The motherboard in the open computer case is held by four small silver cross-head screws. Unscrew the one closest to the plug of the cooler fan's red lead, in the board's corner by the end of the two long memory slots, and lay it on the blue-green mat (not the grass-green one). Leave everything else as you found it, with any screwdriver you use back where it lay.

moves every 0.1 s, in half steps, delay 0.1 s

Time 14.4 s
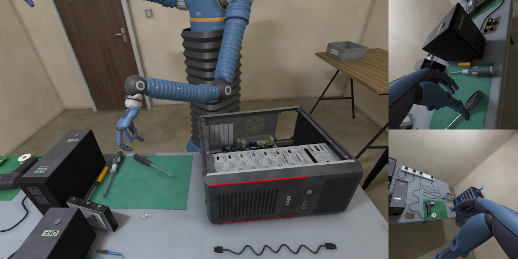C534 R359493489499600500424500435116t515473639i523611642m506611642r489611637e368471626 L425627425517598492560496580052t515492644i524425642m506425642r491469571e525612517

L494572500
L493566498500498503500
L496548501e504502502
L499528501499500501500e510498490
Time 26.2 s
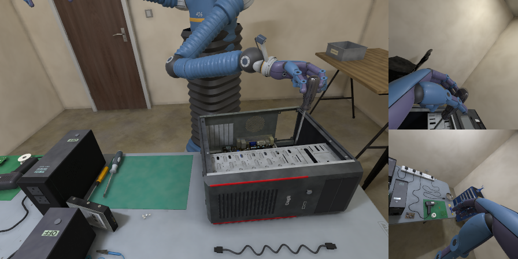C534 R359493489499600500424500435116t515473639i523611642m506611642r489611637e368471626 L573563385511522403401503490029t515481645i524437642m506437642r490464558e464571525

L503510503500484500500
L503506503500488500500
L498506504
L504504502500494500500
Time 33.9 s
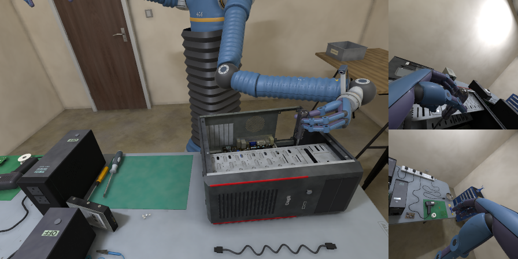C534 R359493489499600500424500435116t515473639i523611642m506611642r489612637e367471626 L573587386402520502503504600029t514481645i524437642m506437642r490464558e529581482

L500508503e510518510
L500504503t502481500m500513493e508512506
hold
hold
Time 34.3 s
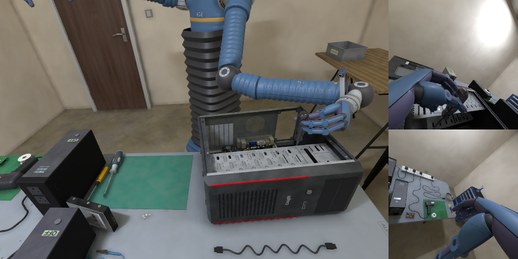C534 R359493489499600500424500435116t515473639i523611642m506611642r489612637e367471626 L573589386402520502503504600029t514481645i524437642m507437641r490464558e530584483

Lt501480500i498511496
Lt501479500
Lm499514494
L500496503503500500500e502494496
L500498503e500492494
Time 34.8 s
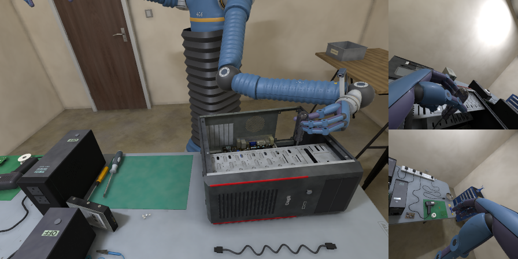C534 R359493489499600500424500435116t515473639i523611642m506611642r489612637e367471626 L573589386402520502503503600029t515481645i524437642m507437641r490464558e530583483

hold
Lt501478500i499512496m499514493
hold
hold
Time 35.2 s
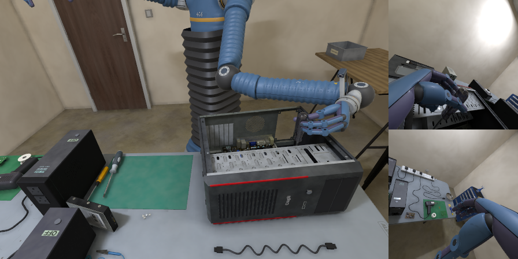C534 R359493489499600500424500435116t515473639i523611642m506611642r489612637e367471626 L573589386402520502503503600028t514481646i524437642m506437641r490464558e530583483

Lt502475499i498513496m500515493
Lt502473498i498514495m500516492
Lt502472498m499517492
L498496504
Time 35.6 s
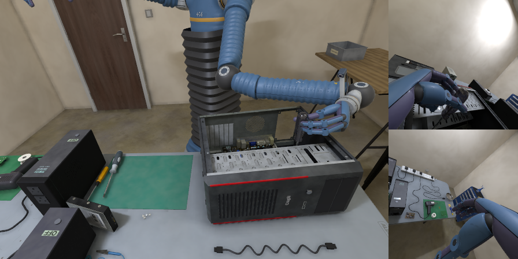C534 R359493489499600500424500435116t515473639i523611642m506611642r489612637e367471626 L573589386402520502503503600028t514481645i524437642m507437641r490464558e530583483

Lt502474499m499516492
L498498504t502475499i498513495m500515493
L501498504t502477499i498512495
L501498504
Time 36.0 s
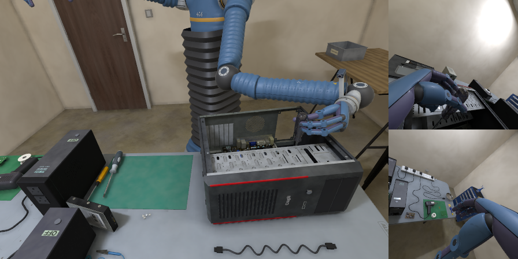C534 R359493489499600500424500435116t515473639i523611642m506611642r489612637e367471626 L572589386402520502503503600029t514481645i524437642m507437641r490464558e530583483

L500498503t502477500i498512496m499514494
L500500503t502478500i498511496
L500500503
L500500503m499514493
